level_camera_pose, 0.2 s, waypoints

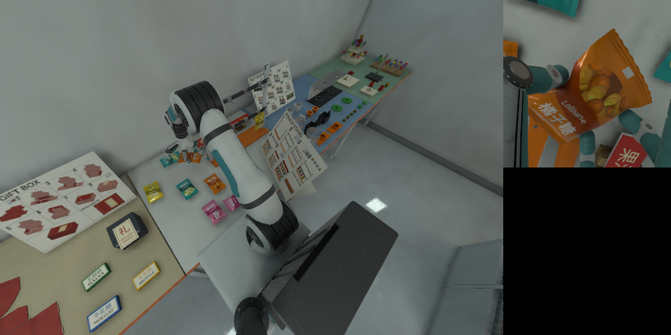R -348 740 595, -3 100 -6, -7 6 100, 69, tips 0 -42 147, 110 -36 132, 25 35 146, -25 35 146, -107 -34 135. Base. Camera 864, 0 82 57, 100 0 0
R413685399497600494493506600069t500500500i500500500m500500500r500500500l500500500 B500500500

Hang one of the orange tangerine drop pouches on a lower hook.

R413685398497600494493506600067m500499500l496498496 B456567498
